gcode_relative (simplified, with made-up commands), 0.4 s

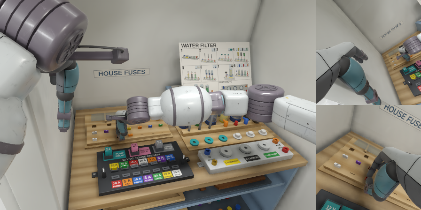R 850 157 32, 7 14 -99, 98 -17 5, 0, tips 24 46 133, 28 67 136, 8 54 89. L 575 360 410, 25 9 -96, -97 9 -24, 119, tips 22 14 152, 30 -130 154, 6 -130 154. Base. Camera 132 362 650, 75 -41 -52, -44 -90 7

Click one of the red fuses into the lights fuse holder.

T1 G91 G1 X-40.1 Y-1.6 Z35.6 A0.2 B0.9 C-0.9 S0.0
T1 M100 (thumb) 0.4 2.5 -1.3
T1 M100 (index) 0.3 -1.1 -1.3
T1 M100 (middle) 0.1 0.1 -2.2
